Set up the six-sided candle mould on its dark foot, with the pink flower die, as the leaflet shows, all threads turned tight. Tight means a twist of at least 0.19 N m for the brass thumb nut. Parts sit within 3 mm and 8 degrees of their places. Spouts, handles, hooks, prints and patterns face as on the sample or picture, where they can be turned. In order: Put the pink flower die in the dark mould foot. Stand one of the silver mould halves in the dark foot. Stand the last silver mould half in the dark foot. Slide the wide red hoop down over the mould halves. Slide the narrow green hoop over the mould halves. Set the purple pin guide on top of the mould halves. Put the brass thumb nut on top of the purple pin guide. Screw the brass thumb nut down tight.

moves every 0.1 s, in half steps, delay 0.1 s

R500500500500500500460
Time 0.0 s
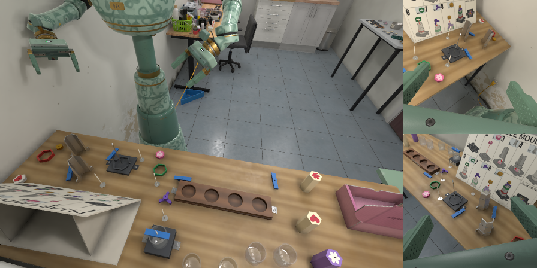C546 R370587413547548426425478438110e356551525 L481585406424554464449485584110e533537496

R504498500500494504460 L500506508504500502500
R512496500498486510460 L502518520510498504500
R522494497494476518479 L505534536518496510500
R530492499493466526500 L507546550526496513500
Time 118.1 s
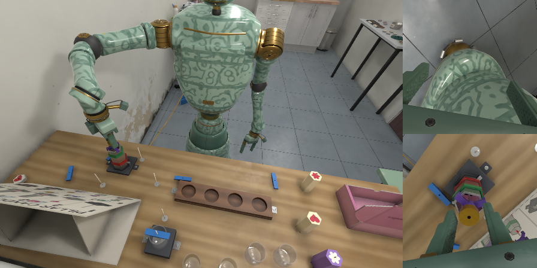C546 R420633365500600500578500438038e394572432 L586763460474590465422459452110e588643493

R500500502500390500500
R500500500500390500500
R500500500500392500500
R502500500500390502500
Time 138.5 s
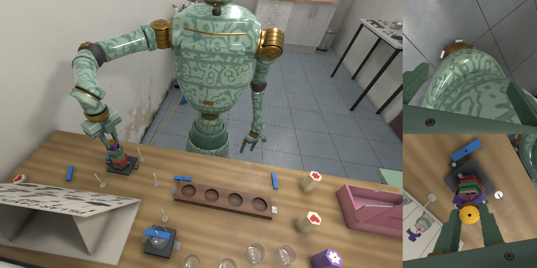C546 R420633364500600500565500576026e395579432 L586763460474590465422459452110e588643493

R498498504502610500500
R498498504502610500500
R498498504502608500500
R500498506502610500500
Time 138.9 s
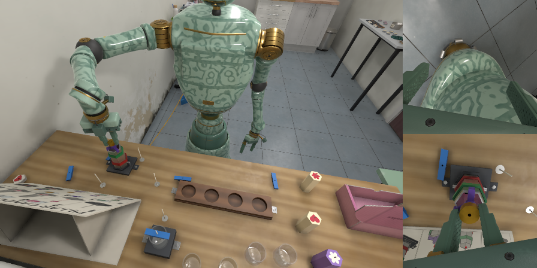C546 R420633364499600500600501493026e394575432 L586763460474590465422459452110e588643493

R500498506500608500500
R500498506500608500500
R502498504500610500500
R502498504500610500500
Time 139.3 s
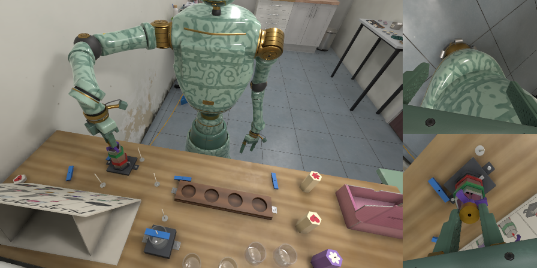C546 R420633365499600501563501423026e395571432 L586763460474590465422459452110e588643493

R502498504500610500500
R502498504500610500500
R502498504500606500500
R502498502500586500500e504480498
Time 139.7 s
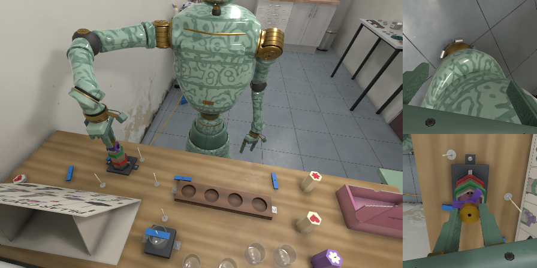C546 R420633365499600501497501400026e395568432 L586763460474590465422459452110e588643493

R502498502500562500500
R502498502500534500500
hold
hold
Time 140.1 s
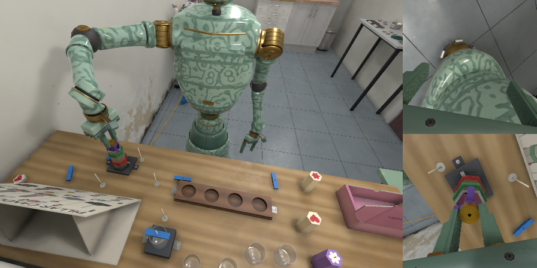C546 R420633365499600501459501409026e396565432 L586763460474590465422459452110e588643493

hold
R502498500500498500512
hold
hold
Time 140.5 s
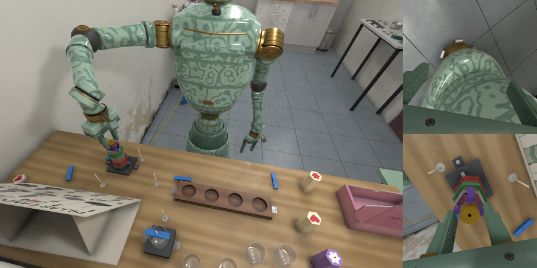C546 R420633365499600501459501409038e396565431 L586763460474590465422459452110e588643493

hold
R500500502500488500500
R500500502500466500500
R500500500500438500500
